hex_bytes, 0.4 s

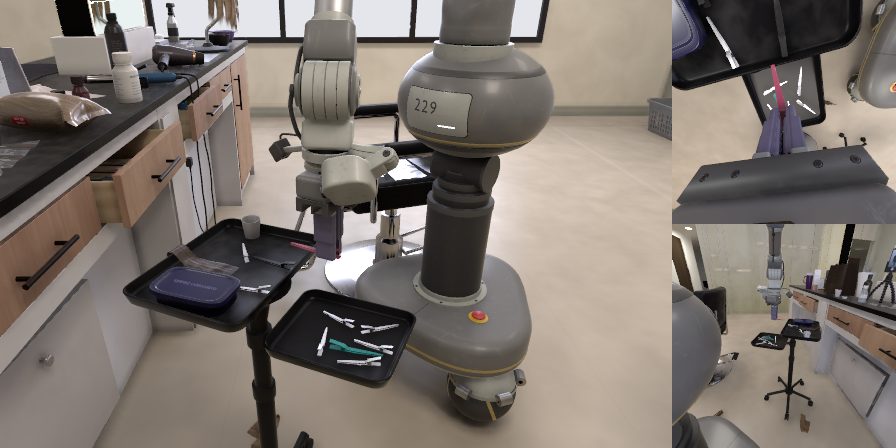R -10 337 604, 0 100 0, 45 0 89, 8. Camera 993, 0 44 90, 100 0 0

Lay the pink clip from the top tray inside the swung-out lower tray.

77382EA50803805B8CF20
